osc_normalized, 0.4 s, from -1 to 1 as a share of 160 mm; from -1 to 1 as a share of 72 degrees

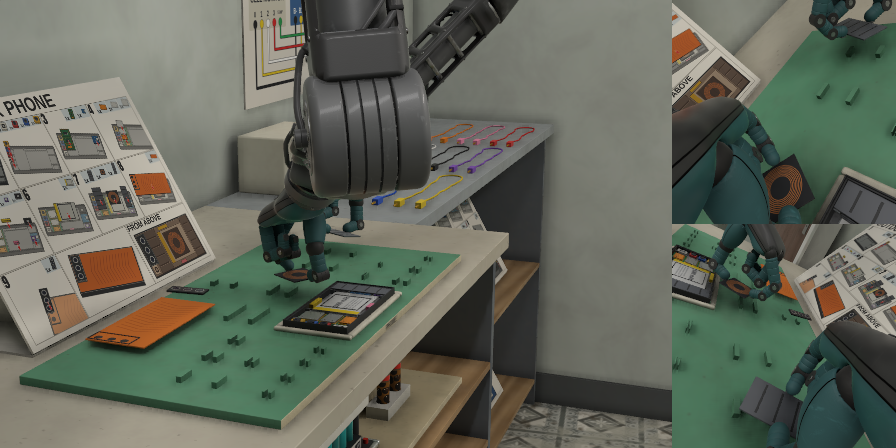R 232 -241 34, -5 23 -97, 40 90 19, 17, tips 18 24 107, 17 68 108, 6 45 65, -10 42 58. L 193 -28 32, -2 -5 -100, -85 53 -1, 26, tips 16 -19 107, 17 -74 108, 6 -45 64, -10 -42 58. Base. Camera -337 1139 419, 37 -90 -24, -93 -38 -1

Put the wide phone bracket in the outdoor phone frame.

[0.000, 0.000, 0.000, 0.000, 0.000, 0.000, 0.95, 0.000, 0.000, 0.000, 0.000, 0.000, 0.000, 0.000, 0.000, 0.000, 0.000, 0.000, 0.000, -0.269, 0.102, -0.021, -0.008, 0.006, -0.456, 0.79, 0.000, 0.000, 0.000, 0.000, 0.000, 0.000, 0.000, 0.000, 0.000, 0.000, 0.000, 0.000, 0.000, 0.000, 0.000]
